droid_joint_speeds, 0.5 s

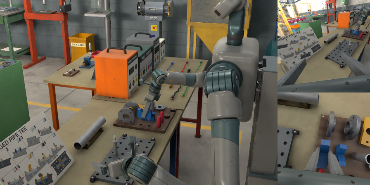R joints 19 48 -31 120 -141 90 43, 540 -341 75, 33 -1 -94, -1 -100 0, 28. L joints -14 30 48 123 -83 87 -44, 428 423 262, 65 -65 -41, -71 -71 0, 128. Torso joints 846. Base. Camera -8 1430 986, 29 -88 -38, -95 -31 -1

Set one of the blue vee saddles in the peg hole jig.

[0.51, -0.30, -0.58, 0.15, -0.04, 0.37, 0.55, 1.00, 0.00, 0.00, 0.00, 0.00, 0.00, 0.00, 0.00, 0.00, -0.001, 0.000, 0.000, 0.000]
